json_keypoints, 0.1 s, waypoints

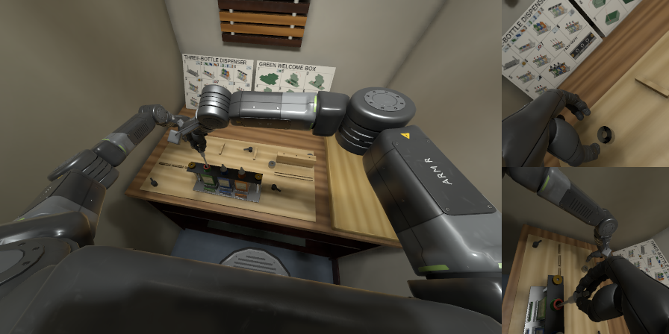R 407 233 271, 1 1 -100, 54 84 1, 2, tips 14 38 124, 24 56 125, 6 55 125, -10 43 56, -22 41 51. L 616 404 97, 0 0 -100, -97 24 0, 48, tips 15 -16 124, 24 -78 125, 6 -78 125, -10 -40 66, -21 -39 59. Base. Camera 66 14 690, 56 8 -82, 15 -99 0
{"right": {"points": [406.0, 232.1, 391.4, 400.6, 224.0, 271.3, 412.8, 242.9, 271.6], "thumb": [14.3, 37.8, 123.7], "index": [23.6, 55.7, 125.4], "middle": [6.1, 54.9, 125.0], "ring": [-9.8, 43.0, 55.6], "little": [-21.8, 41.3, 51.3]}, "left": {"points": [616.0, 404.5, 217.3, 583.3, 412.2, 97.2, 648.9, 395.7, 97.3], "thumb": [14.9, -15.6, 124.3], "index": [23.7, -78.3, 125.4], "middle": [6.1, -78.1, 125.2], "ring": [-9.6, -40.1, 65.8], "little": [-21.0, -39.1, 59.4]}, "base": [0.0, 0.0, 0.000]}

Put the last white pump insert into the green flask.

{"right": {"points": [406.6, 233.3, 363.4, 401.1, 225.2, 243.4, 411.9, 242.0, 243.4], "thumb": [15.1, 50.5, 119.1], "index": [21.8, 47.8, 122.3], "middle": [6.0, 50.1, 122.8], "ring": [-9.9, 42.4, 55.8], "little": [-21.5, 41.3, 51.4]}, "left": {"points": [616.1, 403.2, 217.2, 583.0, 411.9, 97.3, 648.7, 394.8, 97.1], "thumb": [14.3, -15.3, 124.3], "index": [23.7, -79.1, 125.5], "middle": [6.1, -78.4, 125.1], "ring": [-9.6, -40.2, 65.8], "little": [-20.8, -39.0, 59.4]}, "base": [0.1, 0.1, 0.000]}
